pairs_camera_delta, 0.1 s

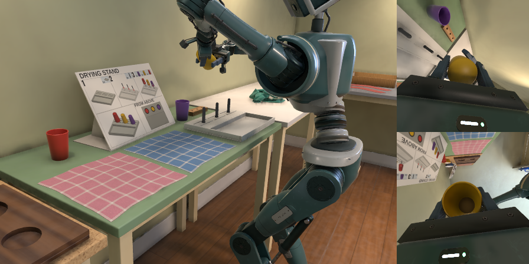R 32 -297 1383, -52 48 -71, 85 32 -41, 66. L 13 -314 1358, -8 29 95, -10 -95 29, 58. Base. Camera 436, 3 -95 -31

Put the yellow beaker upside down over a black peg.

R: position x=+0 y=+0 z=+0 rotation rx=+0.0 ry=-0.2 rz=-0.1 grip=-10 | L: position x=+0 y=+0 z=+0 rotation rx=+0.0 ry=+0.0 rz=-0.1 grip=-12 | base forward=+0 left=+0 turn_left=+0.0
